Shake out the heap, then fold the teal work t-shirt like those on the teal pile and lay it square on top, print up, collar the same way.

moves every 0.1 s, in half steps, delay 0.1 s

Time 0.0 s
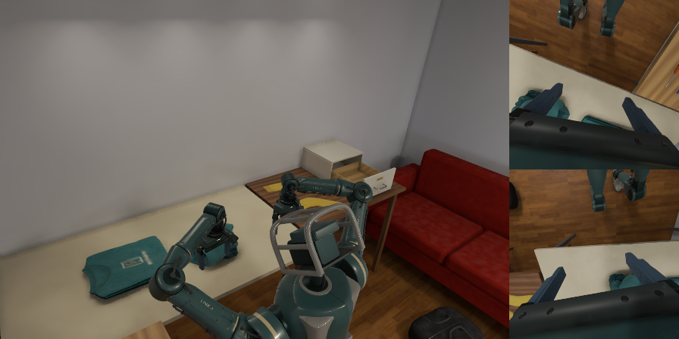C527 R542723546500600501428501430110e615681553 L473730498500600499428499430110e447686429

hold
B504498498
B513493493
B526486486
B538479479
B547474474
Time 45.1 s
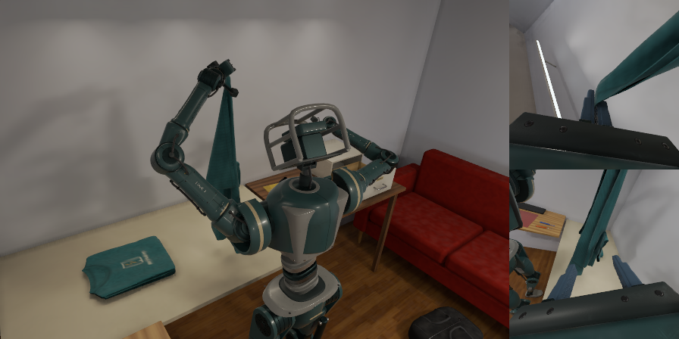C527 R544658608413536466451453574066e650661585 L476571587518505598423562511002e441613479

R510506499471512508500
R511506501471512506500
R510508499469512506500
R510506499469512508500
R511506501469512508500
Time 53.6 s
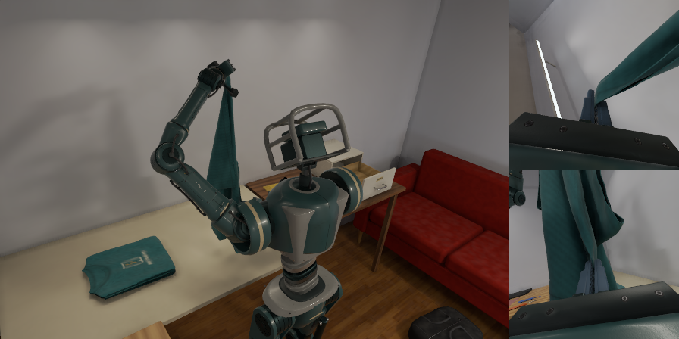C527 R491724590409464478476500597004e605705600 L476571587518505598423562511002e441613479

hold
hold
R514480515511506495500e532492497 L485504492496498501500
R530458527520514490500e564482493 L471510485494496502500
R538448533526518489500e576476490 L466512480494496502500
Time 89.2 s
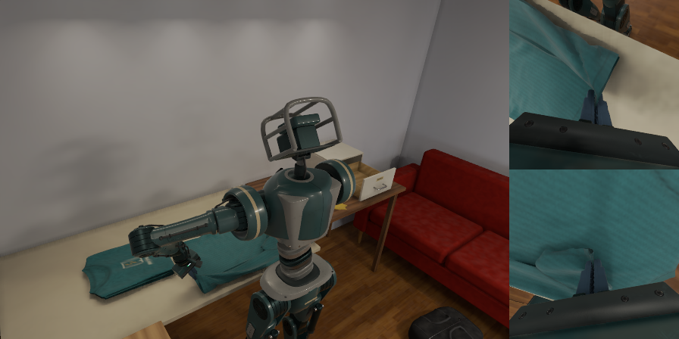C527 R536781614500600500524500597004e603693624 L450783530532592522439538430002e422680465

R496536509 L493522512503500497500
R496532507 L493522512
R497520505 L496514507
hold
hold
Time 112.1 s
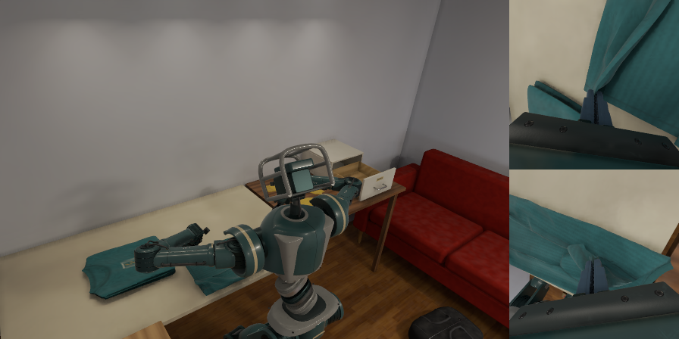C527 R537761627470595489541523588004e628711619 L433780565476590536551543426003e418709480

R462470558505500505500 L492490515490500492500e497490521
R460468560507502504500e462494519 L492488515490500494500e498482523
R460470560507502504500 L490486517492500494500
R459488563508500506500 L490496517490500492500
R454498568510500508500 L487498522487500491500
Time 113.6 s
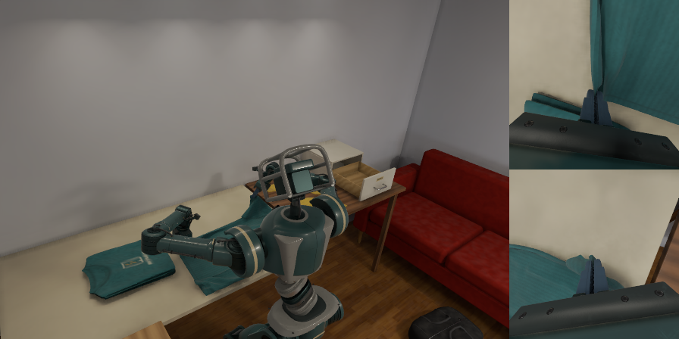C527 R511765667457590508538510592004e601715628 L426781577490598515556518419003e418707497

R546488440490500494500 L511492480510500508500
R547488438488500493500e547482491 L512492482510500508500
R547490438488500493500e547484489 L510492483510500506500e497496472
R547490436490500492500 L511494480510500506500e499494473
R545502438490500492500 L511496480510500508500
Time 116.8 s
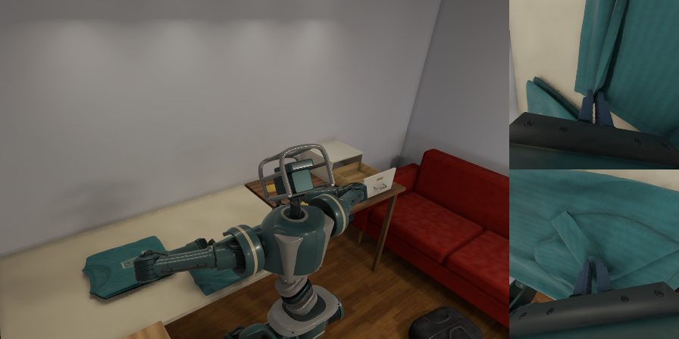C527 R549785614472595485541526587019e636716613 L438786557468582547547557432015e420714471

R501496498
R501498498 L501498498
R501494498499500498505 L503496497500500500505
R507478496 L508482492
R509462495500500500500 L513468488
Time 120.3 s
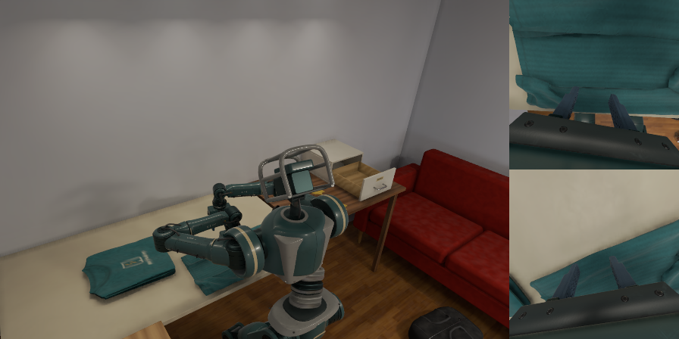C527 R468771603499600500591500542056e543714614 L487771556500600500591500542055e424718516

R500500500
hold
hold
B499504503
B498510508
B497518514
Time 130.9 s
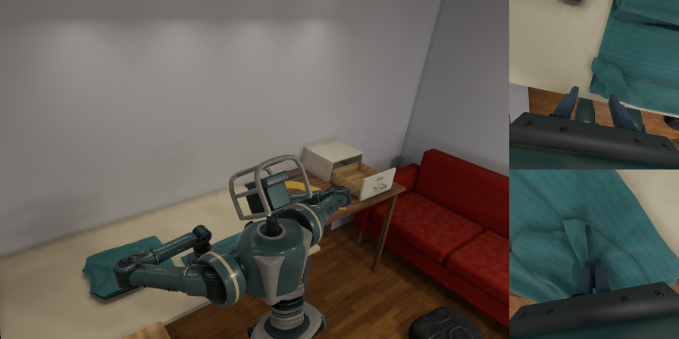C527 R542786614501600500504500600007e611710593 L459771520500600500582500557055e403718469

R499490498
hold
R500498500
hold
hold
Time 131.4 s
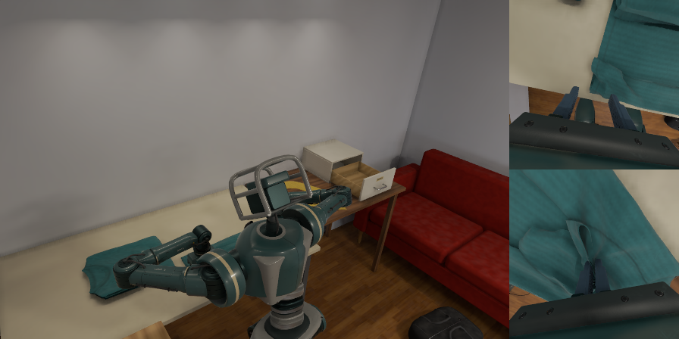C527 R542784614501600500504500600006e611709592 L459771520500600500582500557055e403718469

hold
hold
R496480509
R491458519
R490446523501500502500
R488448526
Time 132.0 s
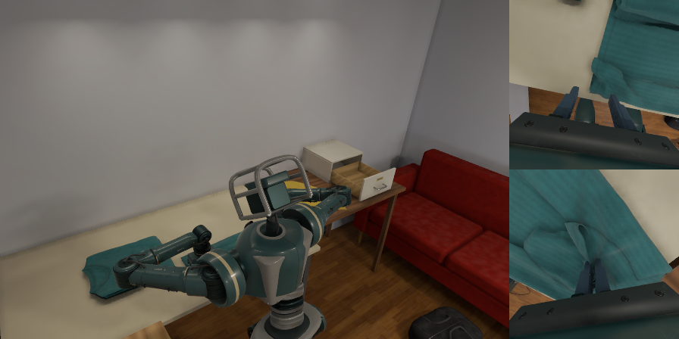C527 R541777617500600500504500600006e611709593 L458771520500600500582500557055e403718469

R483458536
R473470547
R470476551
R470476551
R472476551
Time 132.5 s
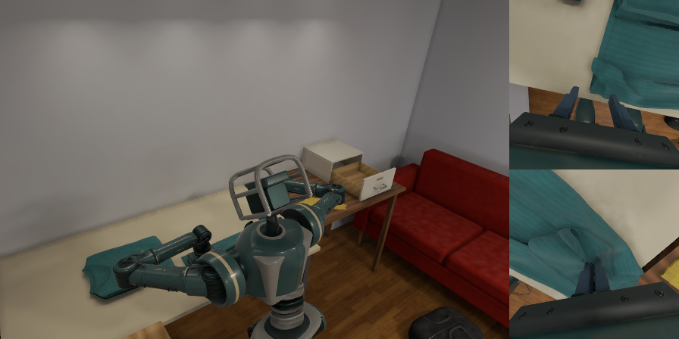C527 R534769629500600500504500600006e603710598 L458771520500600500582500557055e403718469

R472480551
R472492551
R471506547500500500500
R471514547
R472516549e456504520
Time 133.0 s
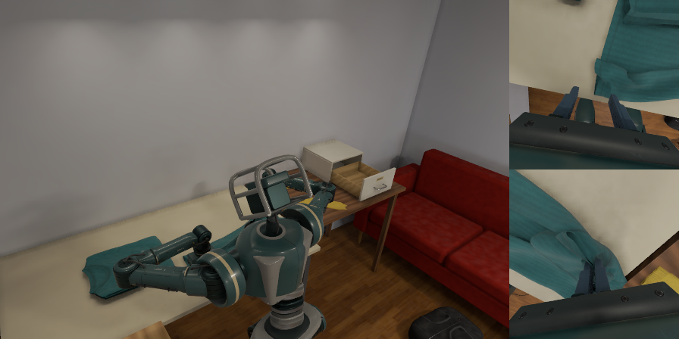C527 R527768642500600500504500600006e592712605 L458771520500600500582500557055e403718469

R472516549e457498518
R473516547e457504516
R477524537
R483532527
R486534525
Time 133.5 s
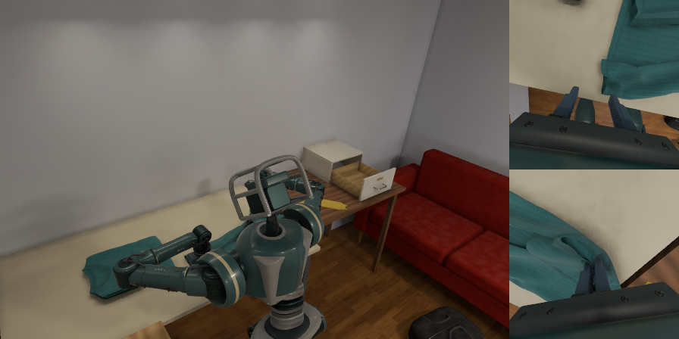C527 R521774652500600500504500600006e581714609 L458771520500600500582500557055e403718469

R489530520
R505514495
R521496470
R532484458
R532482456
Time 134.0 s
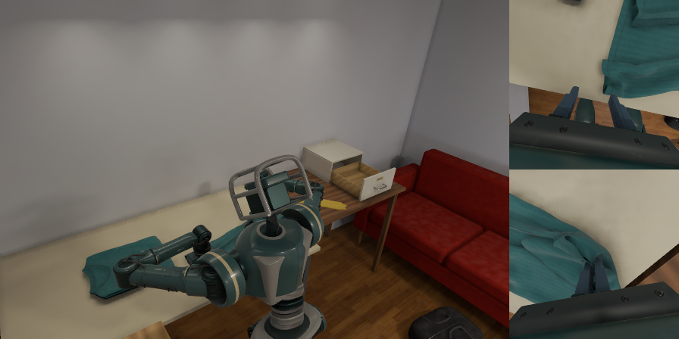C527 R523776649500600500504500600006e585714607 L459771520500600500582500557055e403718469

R532482456
R531484454
R536498451
R539512446
R543518443
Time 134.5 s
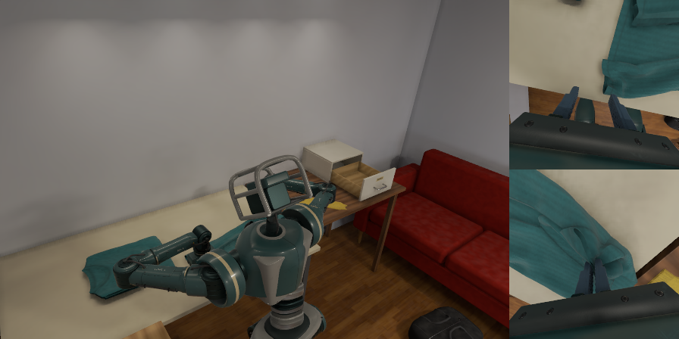C527 R532774637500600501504499600006e598712601 L458771520500600500582500557055e403718469

R541520445
R533526454
R526534464
R523538469
R522536473
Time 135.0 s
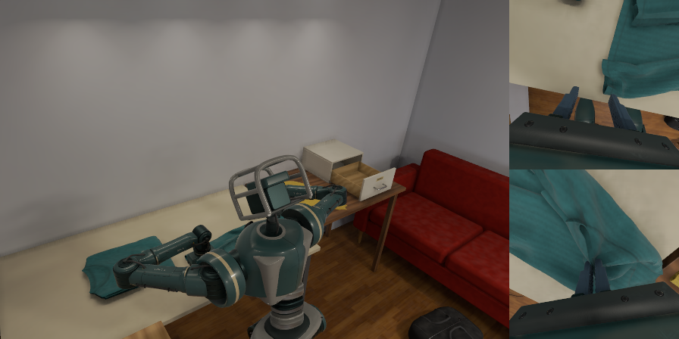C527 R541782625500600500504500600006e608711595 L458771520500600500582500557055e403718469

R514522482
hold
hold
hold
hold
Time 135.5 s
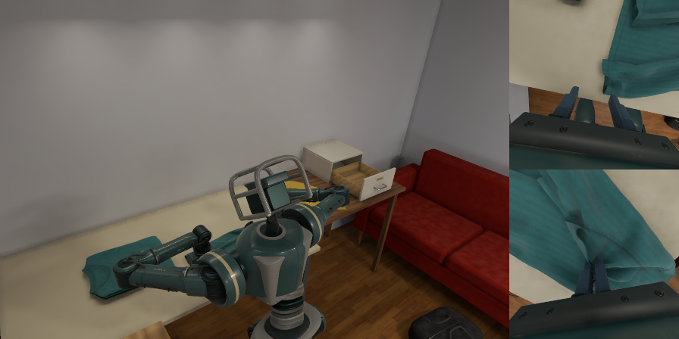C527 R542785623500600500504500600006e609710594 L458771520500600500582500557055e403718469

hold
R500500500500502500527
hold
hold
L495498503
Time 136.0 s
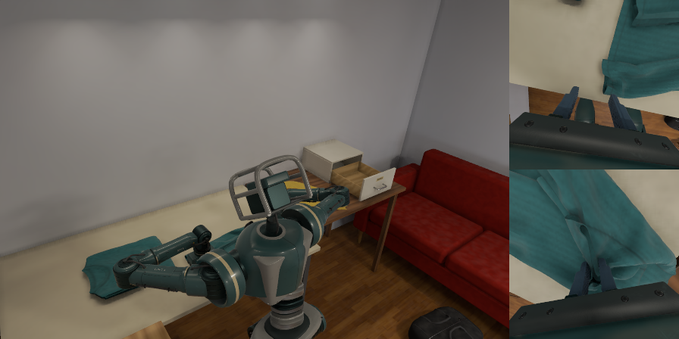C527 R542785623500600500505500600028e609710594 L459771520500600500582500557055e403718469

L491494505
R500498500 L489494505
R500492500500500500511 L488494507
R500470500 L478492512
R500446500 L469488517
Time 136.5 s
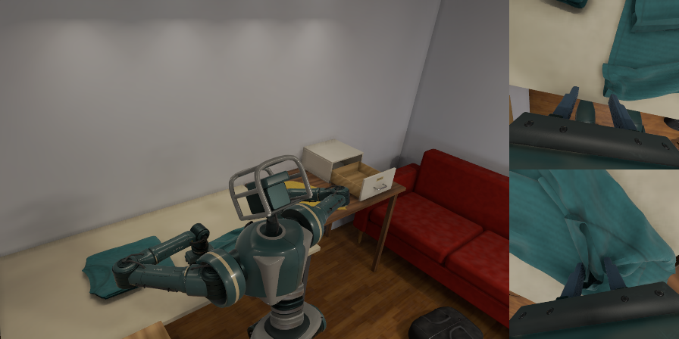C527 R542782623500600500505500600044e610710594 L455769522500600500582500557055e403717468

R500432500 L465488518
R498436501499498498511 L465490518500502500500
R484460500499492498500 L462492514500514500500
R470484504500484500500 L459496509500528500500
R464498505500480500500 L456500506500534500500
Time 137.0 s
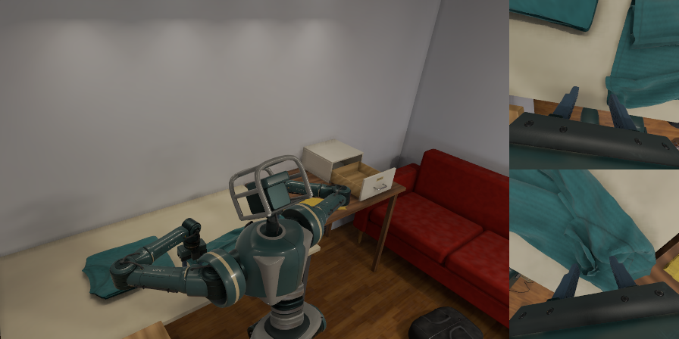C527 R539770623500600500499500600055e608709595 L445767526500600500587500549055e402715465

R462498504500480500500 L455502504500534500500
R462498504500480500500 L455500504500534500500
R462498506500480500500 L458500505501534502500
R464500505500478500500e470500520 L458500505501534502500
R464500505500480500500 L458502505500534500500
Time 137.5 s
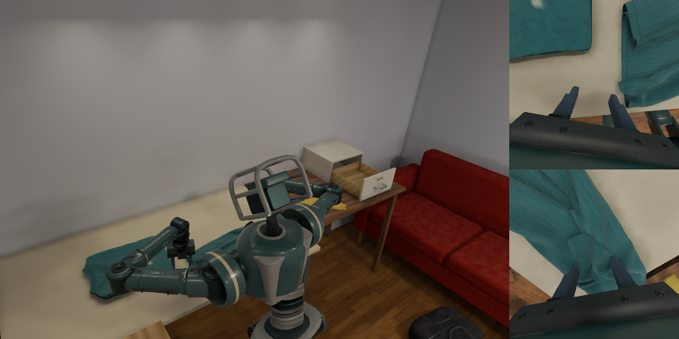C527 R529769624501600500480500598055e600711600 L434767527499600500598501520055e401715460

R462498504500480500500 L457502503500536500500
R462498504500480500500 L457502503500536500500
R464498504501480502500 L456500506500534500500
R464498505501480502500 L456498506500534500500
R462498506500480500500 L458500505500534500500
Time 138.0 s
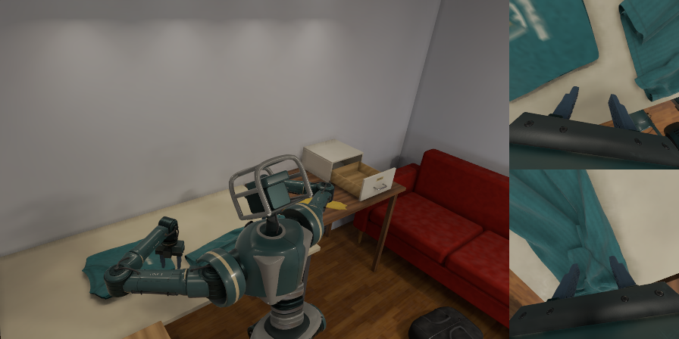C527 R520769626500600500463500593055e592712605 L422768528500600500599500487055e401714456

R462498504500480500500 L458500505500534500500
R464498504500480500500 L458500505500534500500
R464498504500478500500 L458500505502536501500
R462498504500478500500 L458500505502534501500
R462500504501480502500 L455502504500534500500
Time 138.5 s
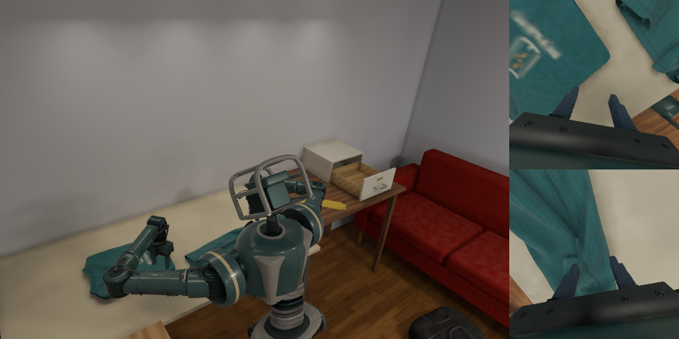C527 R510768627500600500445501584055e582713608 L411768529500600500590500457055e401714455

R464500505502480501500 L455500504500534500500
R464498505502480499500 L458500505500534500500
R464498504500480500500 L458500505501534502500
R466498505500482500500 L460500505501532502500
R478498504500488500500 L474500503500522500500
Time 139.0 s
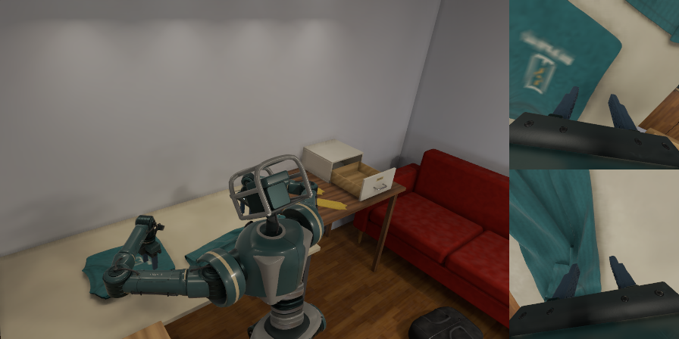C527 R500768628500600500431500573055e573714610 L400768531500600500573500432055e401713455

L490500503500508500500
hold
hold
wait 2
B500498499
B500494496
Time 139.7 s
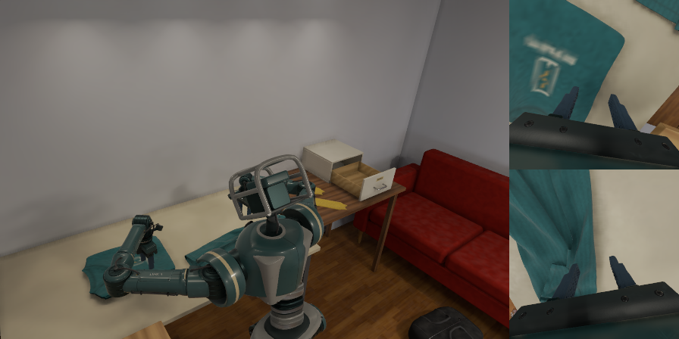C527 R499768628500600500430500571055e572714611 L398768531500600500571500429055e401713456

R500502500 B500487491
B501480486
B501474482
B501470479
B501467476
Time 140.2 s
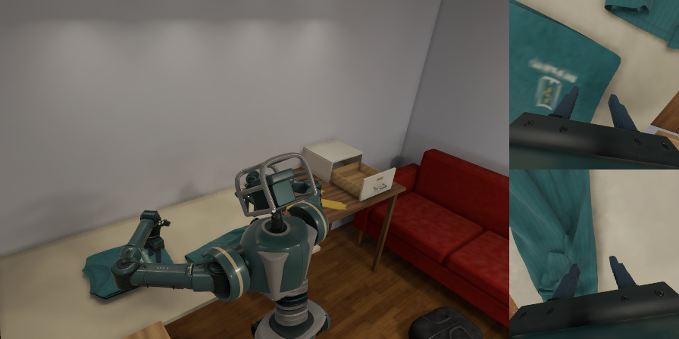C527 R512768636500600500433500574055e586714616 L407768544500600500567500426055e407713471

B501466475
B500465475
B500466476
B501468477
B501472480
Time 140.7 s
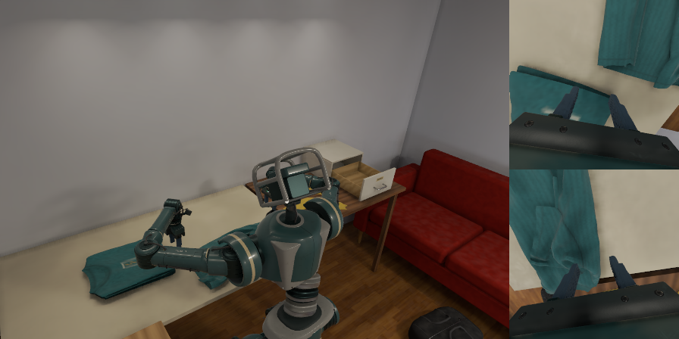C527 R539768650500600500440500580055e611714623 L426768567500600500560500420055e419713494

B501477484
B500484488
L499500498 B500490493
hold
hold
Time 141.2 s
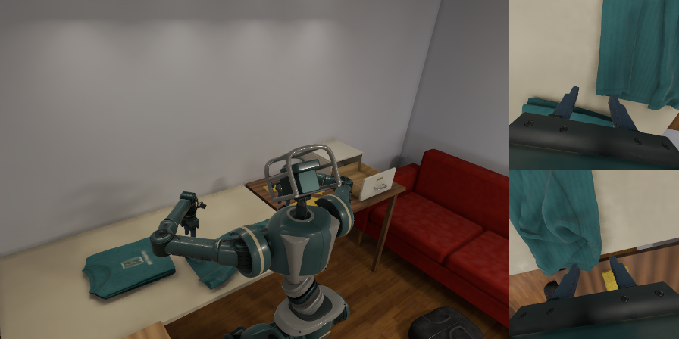C527 R553768656500600500444500583055e621714625 L437768578500600500557500418055e425713504

hold
hold
hold
R501524504500500500486 L497526488500500500486
R500548506 L492550479
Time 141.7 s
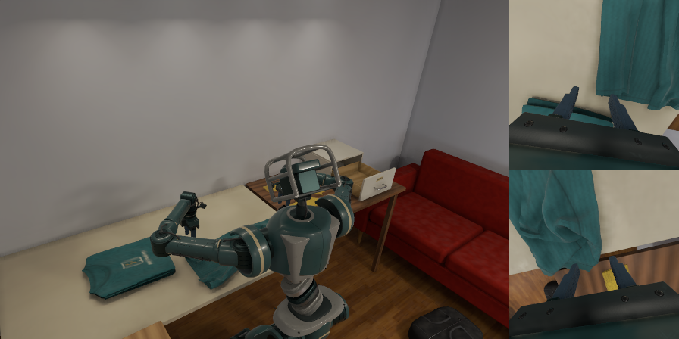C527 R553768656500600500444500583055e621715625 L436768578500600500557500418055e425714503

R500562508 L491564473
R500560508 L491562475
R501560510 L493562473
R498556509 L493556475
R499536504 L496536485
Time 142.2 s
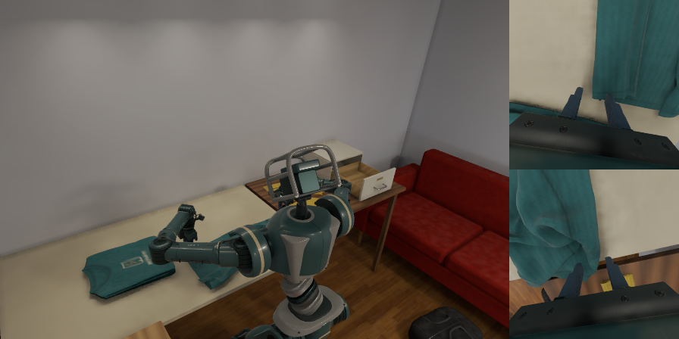C527 R553784658500600500444500583041e619720625 L434784571500600500557500418041e425720497

L497512495
hold
hold
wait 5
R501502502
L500502500
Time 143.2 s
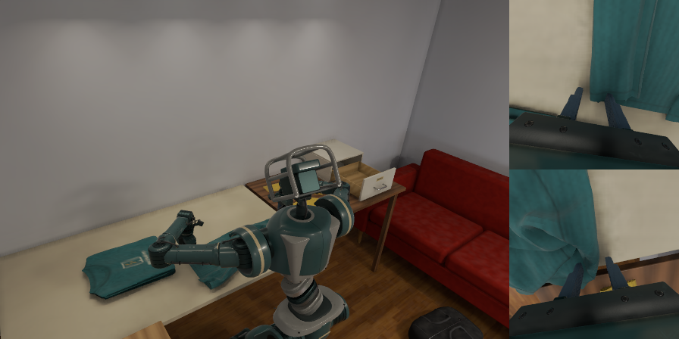C527 R553787658500600500444500583041e619721625 L434787570500600500557500418041e425720496

R500504500 L500504500
R499506498 L500506500
R499506498
R500506500 L500504500
L500504500
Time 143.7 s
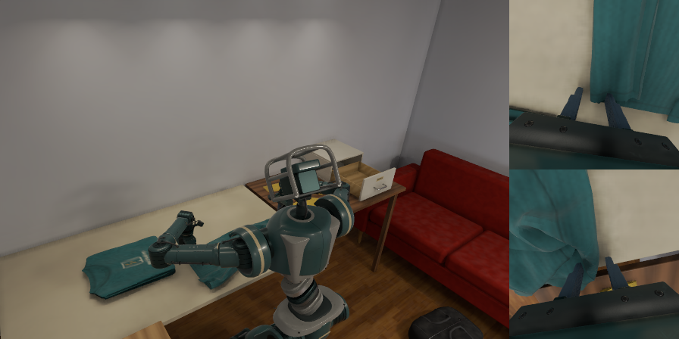C527 R553788658500600500444500583041e619722625 L434788570500600500557500418041e425721496

R500504500 L500506500
R500506500 L500506500
R500506500
R500504500 L502504499
R500504500 L502506499
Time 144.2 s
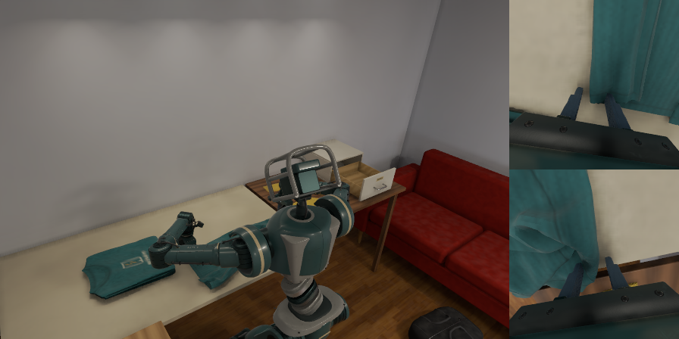C527 R553789658500600500444500583041e619722625 L434789570500600500557500418041e425721496

R500506500 L500506500
R500506500 L498506501
R500504500 L500506500
R500504500 L500506500
R500500500 L500500500
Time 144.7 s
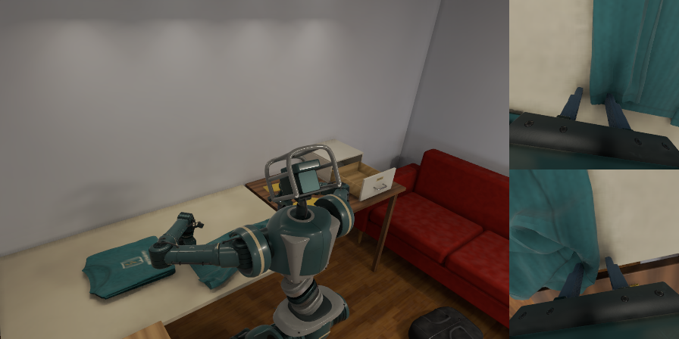C527 R553791658500600500444500583041e619722625 L434790570500600500556500417041e425722497

hold
hold
hold
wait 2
R501500498500500500492 L501502496500500500492
R502502493500500500485 L504504493500500500485
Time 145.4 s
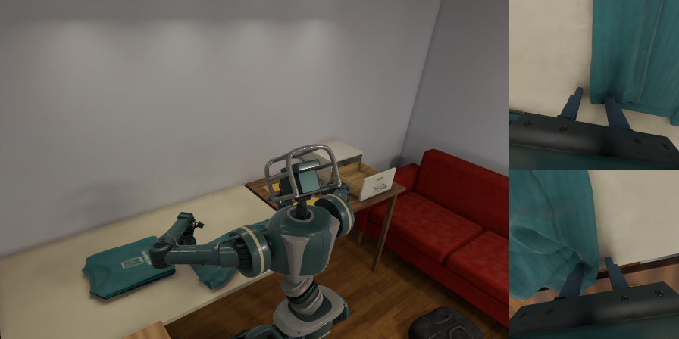C527 R553790658500600500444500583041e619722625 L434790570500600500556500417041e425722496

R504502493 L504504493
R504502493500500500490 L504502493500500500490
R506502492 L506504492
R506500492500500500491 L504504493500500500491
R504500493500500500491 L504502493500500500491
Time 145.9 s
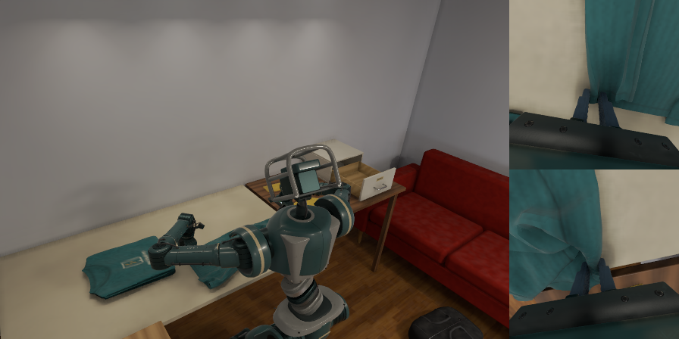C527 R554791656500600500444500583013e621722624 L435790568500600500557500418014e425721495

R504502493 L506504492500500500495
R504502493500500500495 L506504492
R507500494 L504504493
L503504495
R501502498
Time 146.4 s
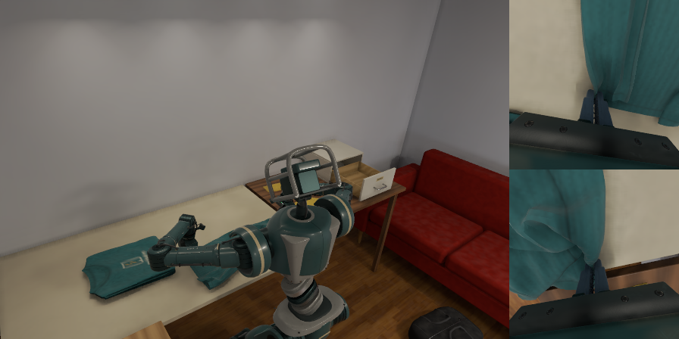C527 R556791655500600500444500583004e623722624 L436790566500600500557500418004e425721493

L499504498500502500490
hold
hold
hold
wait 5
R501472498 L501474498
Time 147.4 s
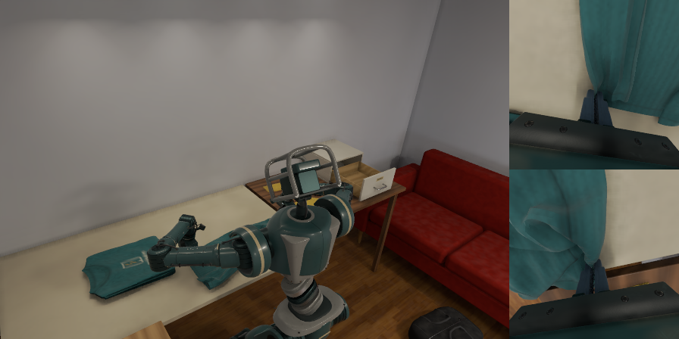C527 R555791654500600500444500583004e623722624 L436790566500600500556500417004e425721493

R503442495 L503446495
R503426495 L505428495
R503432495 L505432495
R501458498 L501456498
hold
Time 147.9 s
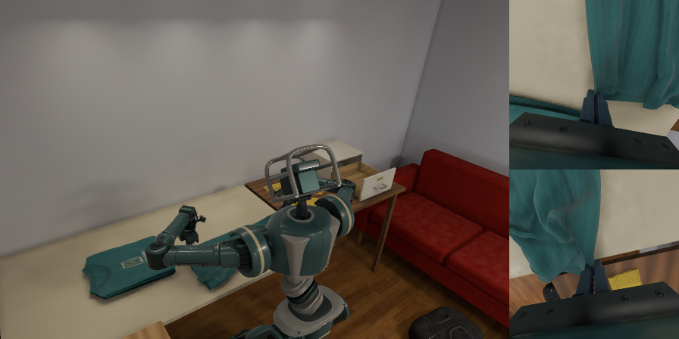C527 R556776653500600501444499583004e625717623 L437776565500600500556500417004e424716491

R500500500 L500500500
hold
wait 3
L500502500
hold
hold
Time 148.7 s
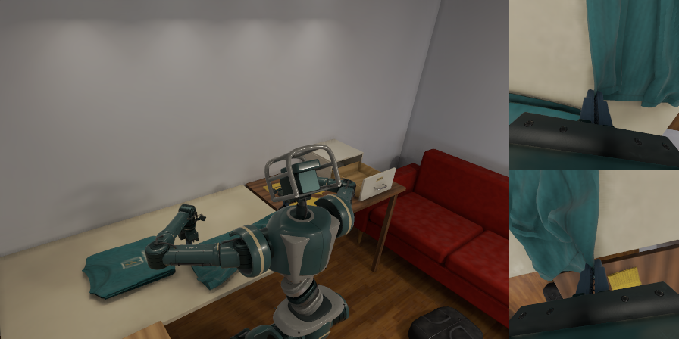C527 R556776653500600500444500583004e625717623 L437776565500600500556500417004e424716491

hold
R503462487502498501500 L501462489503500503500
R507424473505498505500 L503424479505500505500
R510404468508500506500 L500404471508500506500
R510408468507500504500 L500408471508500506500
R508408469505500505500 L501408473507500504500
